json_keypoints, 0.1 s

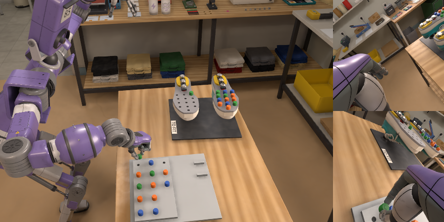R 467 -350 66, 3 3 -100, 74 67 4, 5, tips 15 30 124, 16 58 125, 6 44 68, -10 41 60. L 421 330 358, 0 0 -100, -100 0 0, 96, tips 15 12 123, 21 -106 124, 4 -106 125, -13 -107 122. Base. Camera 494 -1205 911, 7 79 -60, 100 -10 -1
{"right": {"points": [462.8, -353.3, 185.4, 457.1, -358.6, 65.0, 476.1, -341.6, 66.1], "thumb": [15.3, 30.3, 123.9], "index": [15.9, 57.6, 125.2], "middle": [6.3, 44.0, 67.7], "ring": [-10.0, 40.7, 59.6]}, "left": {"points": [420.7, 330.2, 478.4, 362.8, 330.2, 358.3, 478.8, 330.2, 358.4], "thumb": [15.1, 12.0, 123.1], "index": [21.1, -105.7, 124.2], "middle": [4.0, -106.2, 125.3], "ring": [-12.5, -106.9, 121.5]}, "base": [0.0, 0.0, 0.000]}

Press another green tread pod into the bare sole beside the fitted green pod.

{"right": {"points": [493.0, -324.0, 211.4, 489.1, -327.6, 91.1, 504.0, -314.2, 91.9], "thumb": [16.2, 42.3, 120.4], "index": [17.3, 46.6, 121.1], "middle": [6.3, 44.0, 64.7], "ring": [-10.0, 41.7, 56.6]}, "left": {"points": [421.5, 330.5, 478.0, 363.5, 330.4, 358.0, 479.5, 330.4, 358.0]}, "base": [0.0, 0.1, 0.000]}
